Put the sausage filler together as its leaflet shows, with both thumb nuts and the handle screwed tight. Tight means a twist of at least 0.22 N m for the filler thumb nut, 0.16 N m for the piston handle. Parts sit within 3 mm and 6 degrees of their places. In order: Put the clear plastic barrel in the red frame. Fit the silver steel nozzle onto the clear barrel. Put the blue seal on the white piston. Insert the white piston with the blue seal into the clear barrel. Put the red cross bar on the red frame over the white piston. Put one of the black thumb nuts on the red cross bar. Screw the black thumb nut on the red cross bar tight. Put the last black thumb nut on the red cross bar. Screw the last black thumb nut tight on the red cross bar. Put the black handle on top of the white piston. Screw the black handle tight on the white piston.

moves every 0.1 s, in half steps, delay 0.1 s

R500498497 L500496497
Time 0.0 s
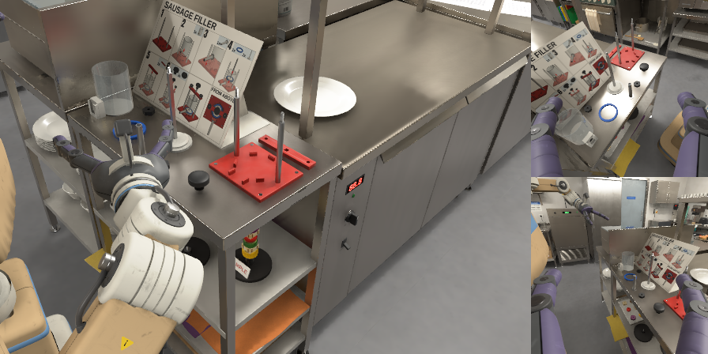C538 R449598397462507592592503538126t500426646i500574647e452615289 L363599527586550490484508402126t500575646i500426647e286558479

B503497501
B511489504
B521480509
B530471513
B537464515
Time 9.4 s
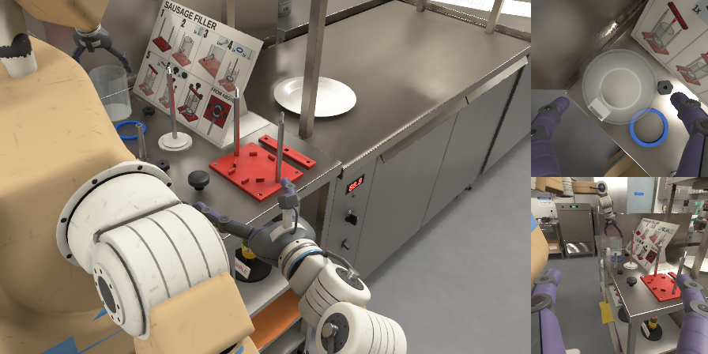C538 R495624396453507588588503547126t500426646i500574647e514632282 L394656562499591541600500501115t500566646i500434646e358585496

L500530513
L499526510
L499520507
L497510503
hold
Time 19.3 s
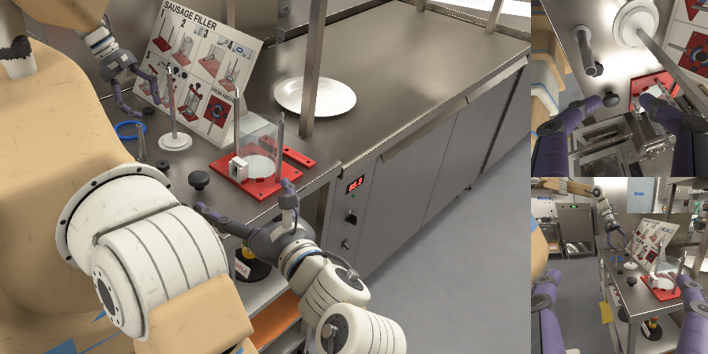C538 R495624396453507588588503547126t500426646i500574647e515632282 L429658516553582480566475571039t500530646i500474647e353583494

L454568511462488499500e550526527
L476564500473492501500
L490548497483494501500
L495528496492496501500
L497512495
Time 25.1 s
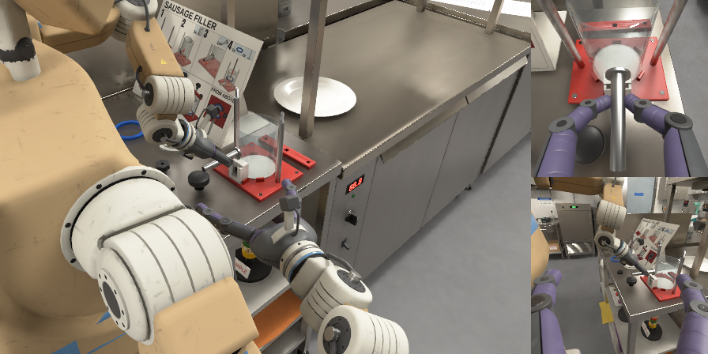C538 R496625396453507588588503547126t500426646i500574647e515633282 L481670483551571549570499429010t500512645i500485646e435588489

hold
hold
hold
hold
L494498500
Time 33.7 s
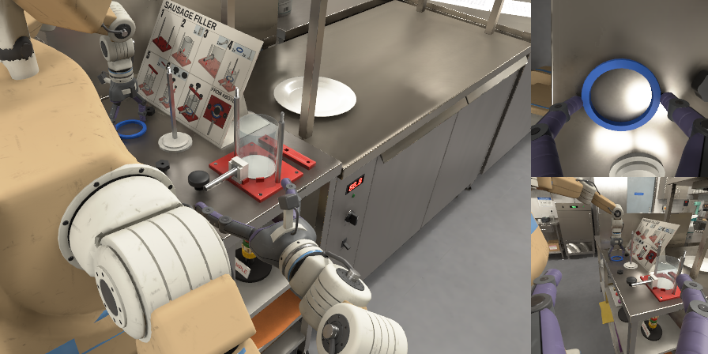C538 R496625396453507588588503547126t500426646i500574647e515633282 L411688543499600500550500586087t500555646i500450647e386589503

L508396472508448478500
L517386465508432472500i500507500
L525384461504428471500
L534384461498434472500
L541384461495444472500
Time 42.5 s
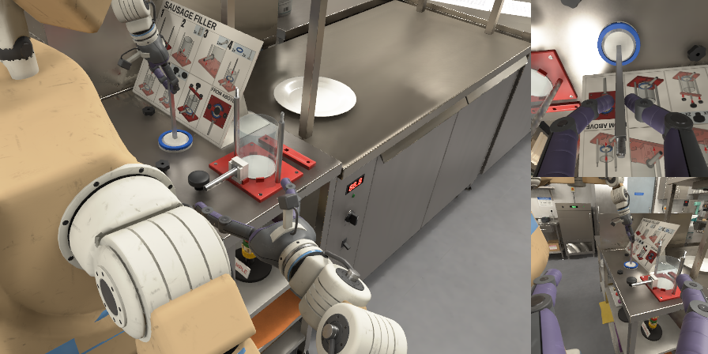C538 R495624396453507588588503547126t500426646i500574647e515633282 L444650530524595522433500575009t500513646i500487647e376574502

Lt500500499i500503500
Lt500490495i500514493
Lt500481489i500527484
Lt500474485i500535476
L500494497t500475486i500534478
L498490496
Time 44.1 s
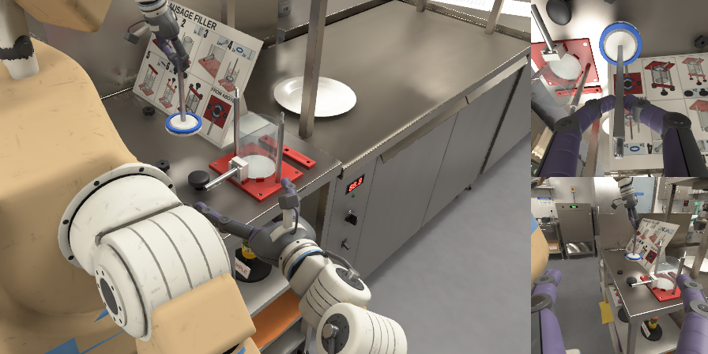C538 R495624396453507588588503547126t500426646i500574647e515632282 L456625515524595522433500574003t500510645i500491646e386553498

L559432440e563432464
L565438443e568444464
L571448451500498500500e574460466
L576458460e580472466
L579472470e581482464
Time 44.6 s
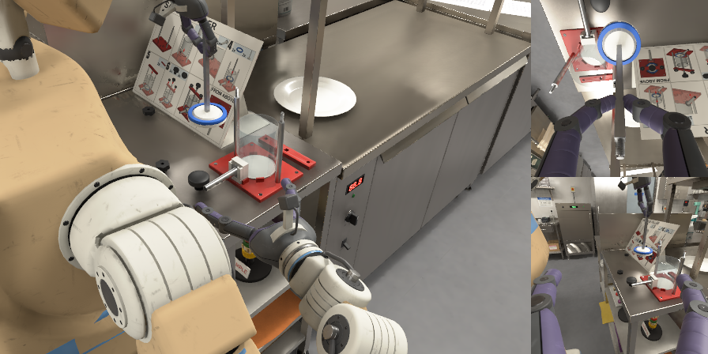C538 R496625396453507588588503547126t500426646i500574647e515633282 L472612502523595523431499572003t500511645i500491646e401541490

L581482480500498500500e582490463
L576490492
L569498499
L556504503500498497500
L543506508
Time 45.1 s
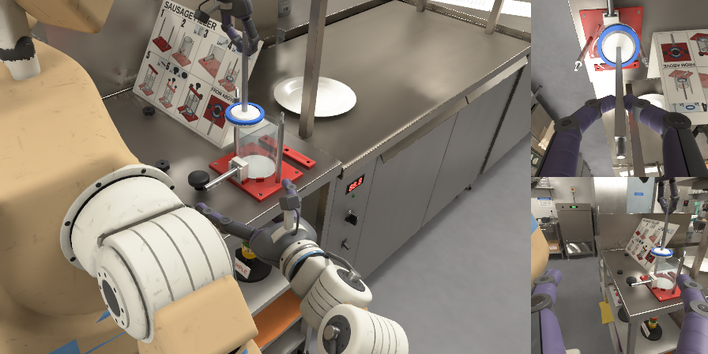C538 R496625396453507588588503547126t500426646i500574647e515633282 L495610499522595522430500571003t500511645i500491646e425540479

L529506509
L518504507
L507500504
L502498501
hold
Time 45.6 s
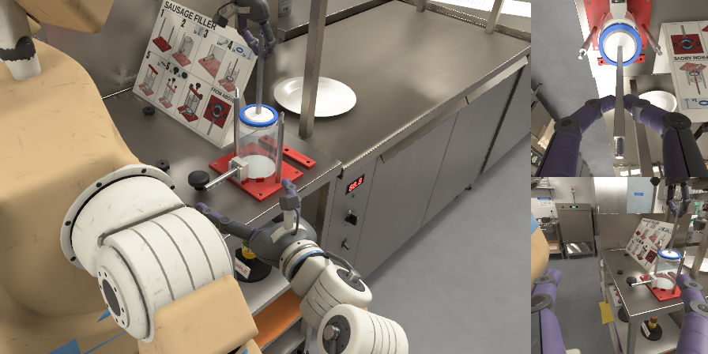C538 R496624396453507588588503547126t500426646i500574647e515632282 L500612501523595523430500571003t500511645i500491646e430542477

hold
hold
hold
hold
L494496500
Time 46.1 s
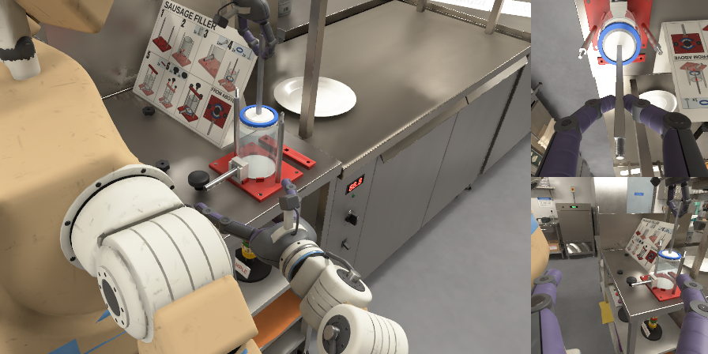C538 R496625396453507588588503547126t500426646i500574647e515632282 L500612501523595523430500571003t500511645i500491646e430542477

L492496501
hold
hold
hold
L496500499
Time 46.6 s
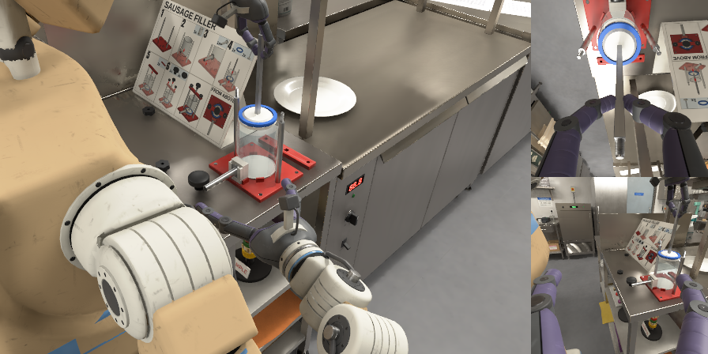C538 R496625396453507588588503547126t500426646i500574647e515632282 L500612501523595523430500571003t500511645i500491646e429542478

L496504499
L496506499
L496506499498500499500
L496506499
L494506500
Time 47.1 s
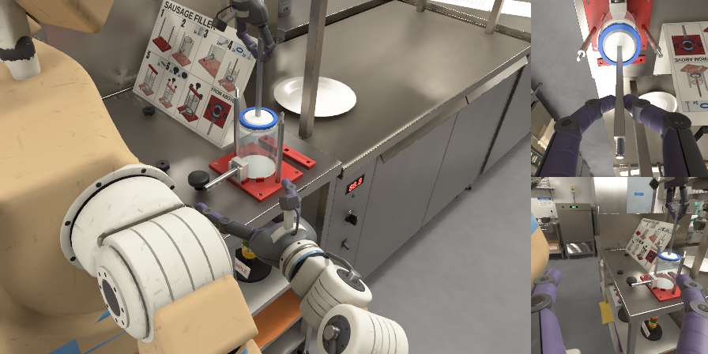C538 R496625396453507588588503547126t500426646i500574647e515632282 L500614501523595522429501571003t500511645i500491646e429543479

L496510499
L496514499
L496516499
L496518499
L496534499
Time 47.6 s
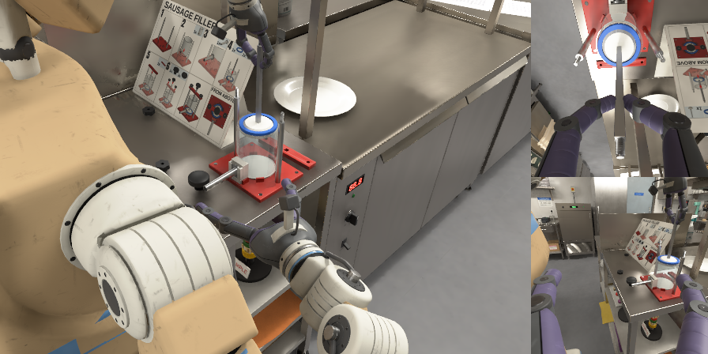C538 R496625396453507588588503547126t500426646i500574647e515632282 L499618501523595522430501571003t500511645i500491646e429545481

L496550499
L496560499
L496562499e508530512
L496564499e509532511
L496562499e511538512
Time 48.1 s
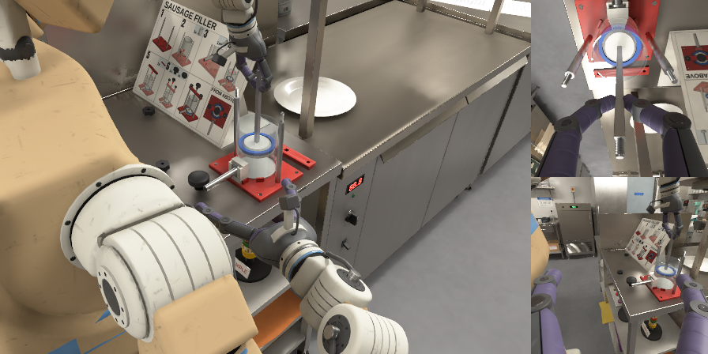C538 R496625396453507588588503547126t500426646i500574647e515633282 L499636501523595522429501571003t500511645i500491646e431554485

L496548499e509530508
L496536499
L497522497
L496516499
L496508499
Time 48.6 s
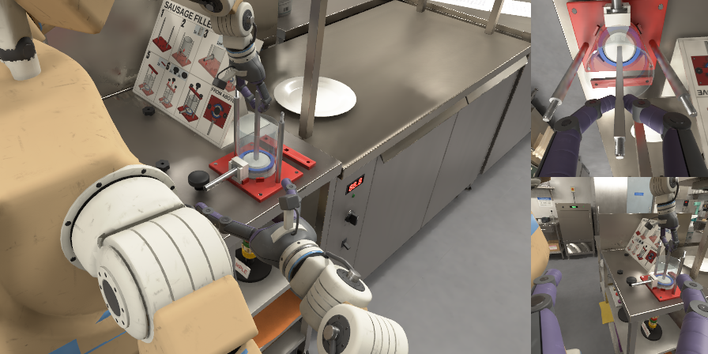C538 R496624396453507588588503547126t500426646i500574647e515633282 L499646501523595522430501571003t500511645i500491646e432559486

hold
hold
hold
L497496500
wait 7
L498500499501500498500t500483492i500526486
L498502499t500495498i500508497
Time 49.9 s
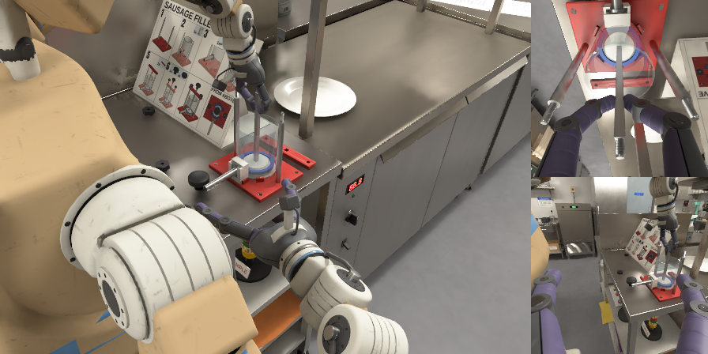C538 R496625396453507588588503547126t500426646i500574647e515633282 L499646501523595522430501571003t500510645i500491646e432560487

Lt500501500i500499500
L495500496499500502500t500503500i500497500
L486496488t500505500i500494500
L473490477498498499500t500519500i500480500
L456486468497494497500t500521500
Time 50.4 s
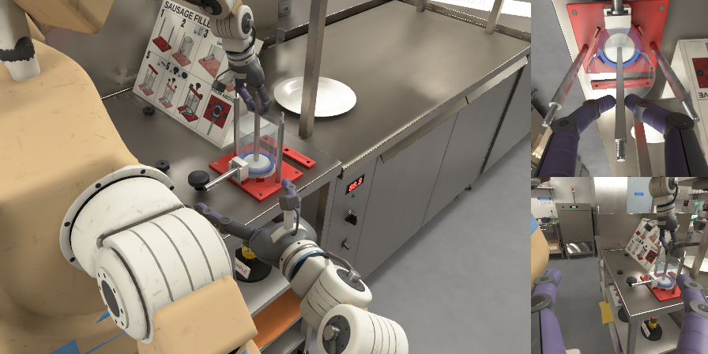C538 R496625396453507588588503547126t500426646i500574647e515633282 L498647500523595522430501571010t500515646i500487646e432559487

L442486466494484498500t500513500
L430488471488466495500t500503500i500494500
L422490477485450493500
L426494484484448491500e450496521
L440498490487456494500
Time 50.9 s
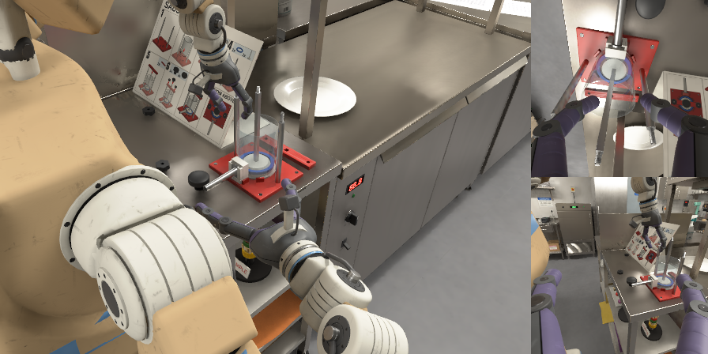C538 R496625396453507588588503547126t500426646i500574647e515633282 L483644493523595521415509553046t500532646i500469647e420557493

L456498493490470497500
L471498494494484498500
L484498497497492500500
hold
L498498499
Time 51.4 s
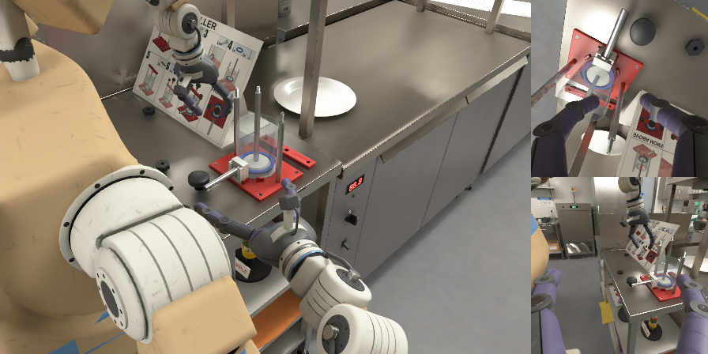C538 R496625396453507588588503547126t500426646i500574647e515633282 L473644491522596520406516529046t500532646i500469647e412557496

hold
hold
hold
B501499496
B504496485
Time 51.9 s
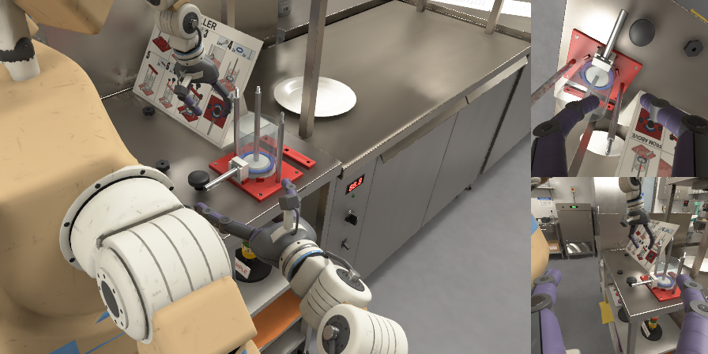C538 R496624396453507588588503547126t500426646i500574647e515633282 L473644491521596519406515529046t500532646i500469647e412557496

B508492469
B512488453
B515485443
B517483434
B518482430
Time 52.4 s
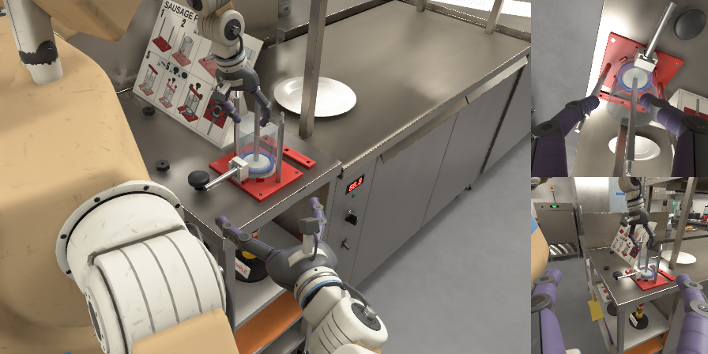C538 R507625385467507594594503533126t500426646i500574647e509633271 L499644482524596516411515543046t500532646i500469647e435557496

B517482432
B516484438
B513487449
B510490461
B506494477
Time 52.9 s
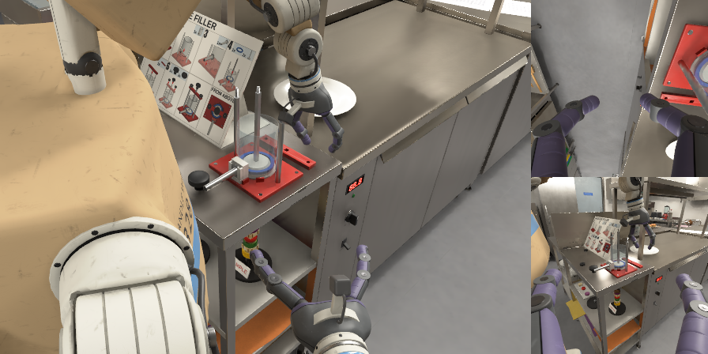C538 R519625365489507599599503511126t500426646i500574647e495633253 L533644461527596510423515562046t500532646i500469647e476557489

hold
hold
hold
hold
hold
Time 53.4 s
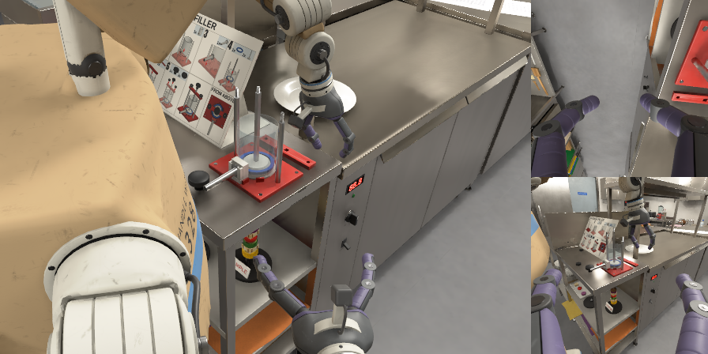C538 R520624363491507599600503509126t500426646i500574647e492633251 L537644459527596509425515564046t500532646i500469647e483557487

R498498499 L500504521500492497500
L499512547498484496500
L499522575495470490500
L500530598492456488500
L498538609488444487500
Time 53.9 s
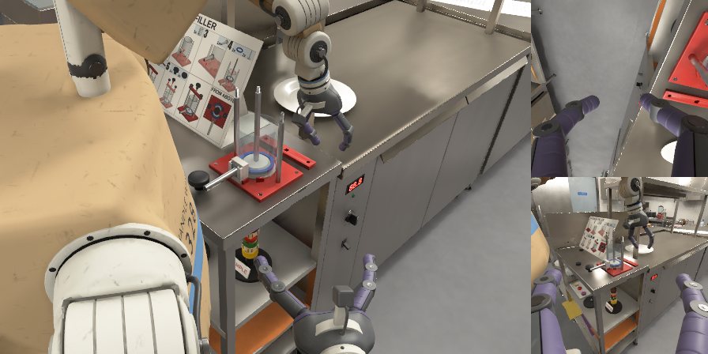C538 R520624363491507599600503509126t500426646i500574647e492633251 L537647471530595512416520550046t500532646i500469647e479560492

L495542610485436487500e459538536
L490546610481430491500
L485550609477426499500
L477556604474424506500
L470558596472424511500
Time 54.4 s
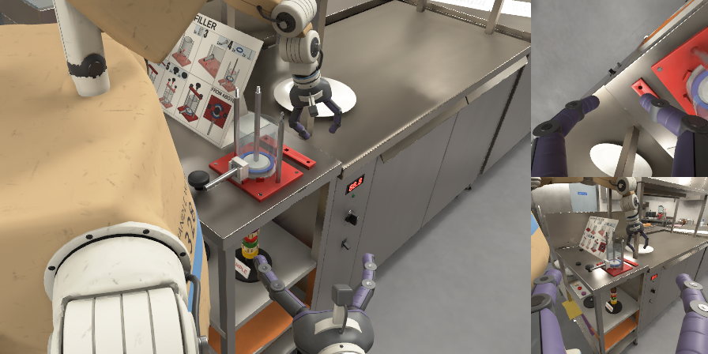C538 R520624363491507599600503509126t500426646i500574647e492633251 L535661500526596513405528487046t500532646i500469647e469571501

L463564589476428516500
L458566577479438521500
L456562557485450521500
L458554543490462518500
L468538528495478512500
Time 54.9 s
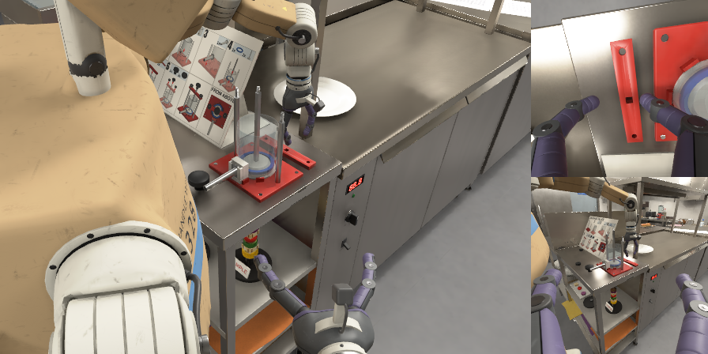C538 R520624363491507599600503509126t500426646i500574647e492633251 L524679521504600502426504433046t500532646i500469647e476584498

L478522516498488506500
L488508505
hold
hold
hold
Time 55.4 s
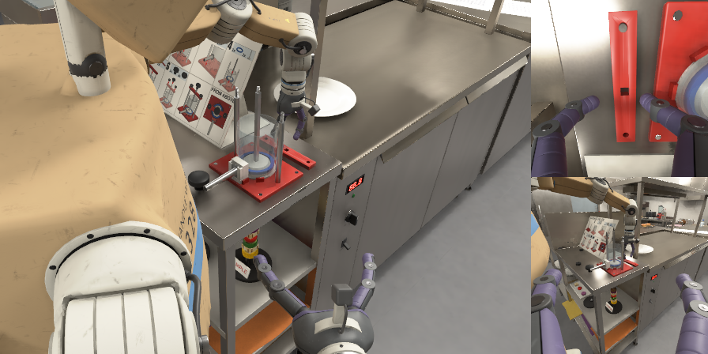C538 R520624363491507599600503509126t500426646i500574647e492633251 L521684524500600500432500427046t500532646i500469647e480590495

hold
hold
L500496494
L501496493
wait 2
L497498497
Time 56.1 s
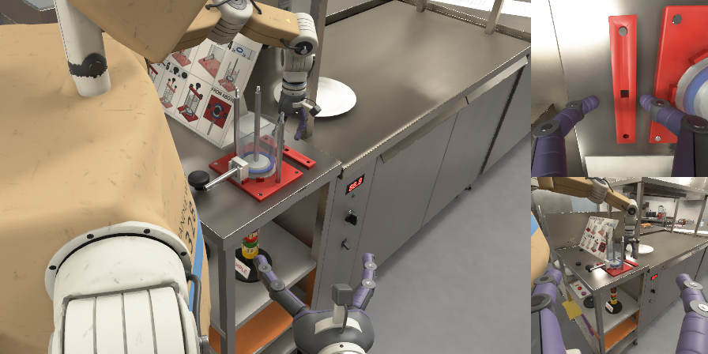C538 R520624363491507599600503509126t500426646i500574647e492633251 L521684524500600500431500427046t500532646i500469647e480589495

L496508499
L496518499
L494522498
L495520496
L497516497
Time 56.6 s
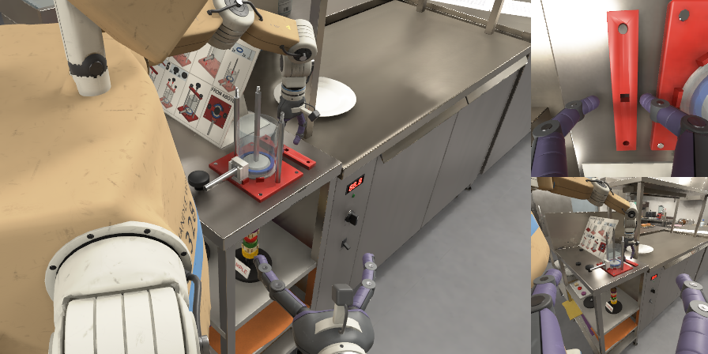C538 R520624363491507599600503509126t500426646i500574647e492633251 L521688524500600500432500427046t500532646i500469647e481592494

L497510497
L497504497
hold
hold
Lt500494500i500506500
Lt500488500i500512500
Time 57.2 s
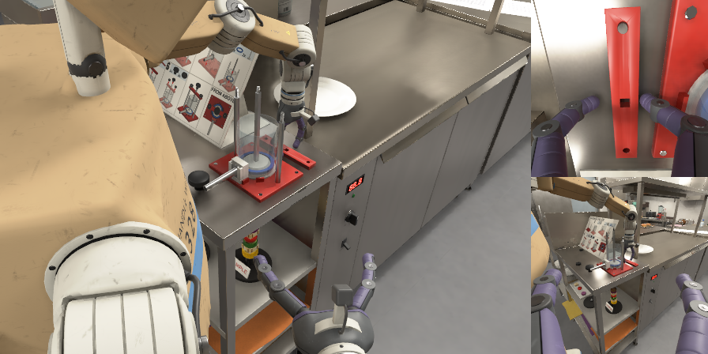C538 R520624363491507599600503509126t500426646i500574647e492633251 L521690524500600500432500427045t500531646i500469646e481594494

Lt500488500
Lt500502500i500511500
Lt500494497i500509496
Lt500485494i500520491
L497496497t500476490i500528485
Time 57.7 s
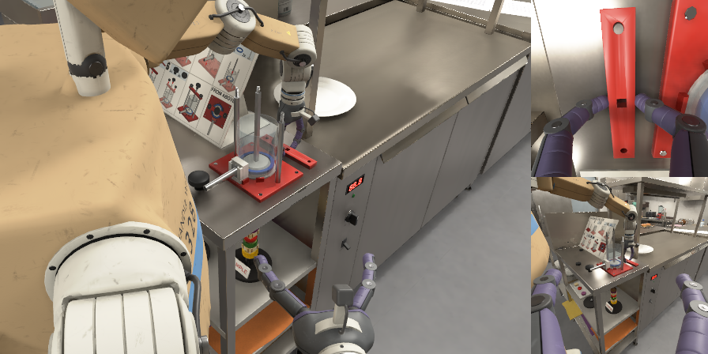C538 R520625363491507599600503509126t500426646i500574647e492633251 L521690524500600500431500427026t500524646i500481646e482594493

L498478499501500498500t500478491
L501456496503504497500t500476490i500530485
L508428488505524494500t500477491
Re505500504 L517406480512546489500e460426531
L522396474519566487500e452420528
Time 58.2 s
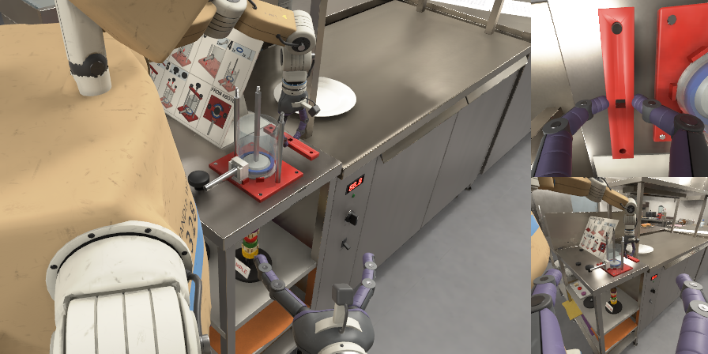C538 R520624363491507599600503509126t500426646i500574647e492633251 L523680523503600503423505436023t500521645i500481645e477588497

L523394470525582487500
L522400469526590491500
L518412470528590495500
L516420472528592501500
L512426474530592505500
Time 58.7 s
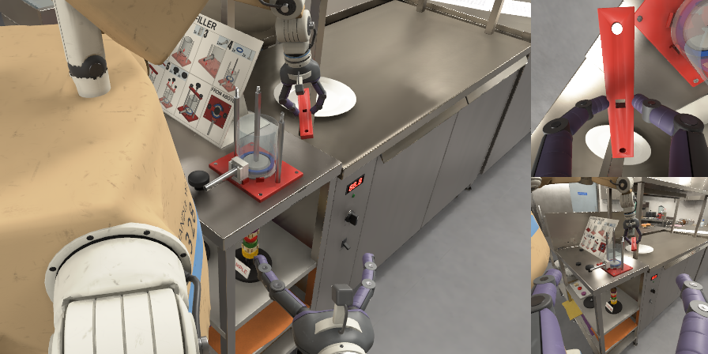C538 R520624363491507599600503509126t500426646i500574647e492633251 L529654516521596517403519511023t500521645i500481645e464570503

L509428474531592510500
L507432474529592512500
L504436474528592516500
L502438473526590519500
L502442470521586521500
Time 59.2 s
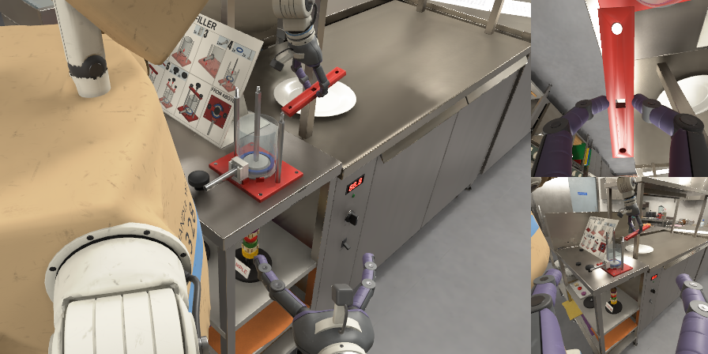C538 R520624363491507599600503509126t500426646i500574647e493633251 L532637510528594521446497584023t500521645i500481645e460561502

L501444469520584523500e514456478
L501450469514570520500e517456475
L502458470510554516500
L504468477506538511500
L503476484503524505500
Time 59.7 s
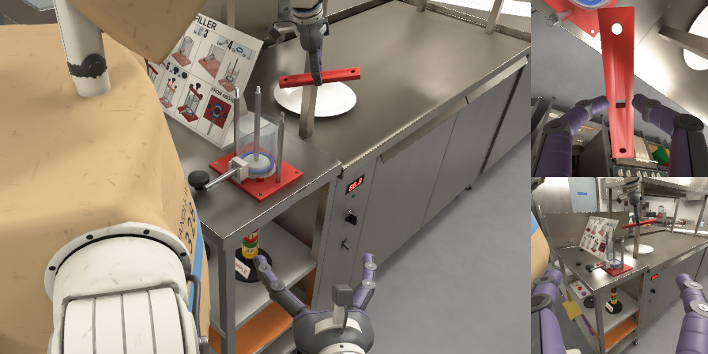C538 R520625363491507599600503509126t500426646i500574647e492633251 L533624502524595517509480598023t500521645i500481645e463551497

L501486490502512504500
hold
hold
hold
hold
